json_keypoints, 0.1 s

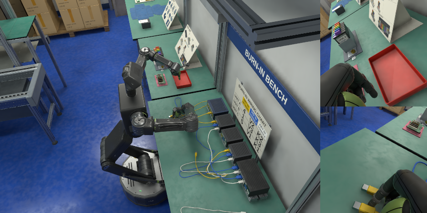R 313 85 15, -32 -7 -95, -20 98 -1, 1, tips 16 34 125, 16 58 126, 7 44 68, -9 40 60, -21 39 54. L 430 402 171, 17 1 -99, 0 -100 -1, 11, tips 15 -28 125, 15 -66 125, 6 -43 74, -10 -40 66, -21 -39 60. Base. Camera 85 -1245 1498, 7 71 -70, 98 -17 -8
{"right": {"points": [351.1, 92.9, 128.6, 315.3, 74.1, 15.1, 311.1, 95.1, 14.9], "thumb": [15.8, 34.3, 124.6], "index": [16.1, 57.7, 125.7], "middle": [6.7, 43.5, 67.8], "ring": [-9.5, 39.5, 59.7], "little": [-20.7, 39.0, 54.3]}, "left": {"points": [409.8, 401.2, 289.6, 430.0, 386.7, 171.2, 429.8, 418.0, 171.4], "thumb": [14.9, -28.3, 124.7], "index": [15.5, -65.9, 125.2], "middle": [6.3, -43.1, 73.8], "ring": [-9.7, -40.4, 66.0], "little": [-21.0, -39.4, 59.5]}, "base": [0.0, 0.0, 0.000]}

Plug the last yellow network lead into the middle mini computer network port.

{"right": {"points": [350.9, 93.2, 135.0, 315.0, 74.8, 21.5, 310.9, 94.6, 21.4], "thumb": [17.3, 54.8, 117.1], "index": [19.3, 38.3, 117.3], "middle": [6.7, 43.5, 65.7], "ring": [-9.5, 39.7, 58.4], "little": [-20.4, 39.0, 52.9]}, "left": {"points": [409.9, 401.0, 289.6, 430.0, 386.7, 171.2, 429.9, 417.9, 171.5], "thumb": [14.8, -28.3, 124.7], "index": [15.4, -65.6, 125.1], "middle": [6.2, -43.2, 73.6], "ring": [-9.7, -40.5, 65.2], "little": [-21.2, -39.4, 59.3]}, "base": [0.2, 0.0, 0.001]}
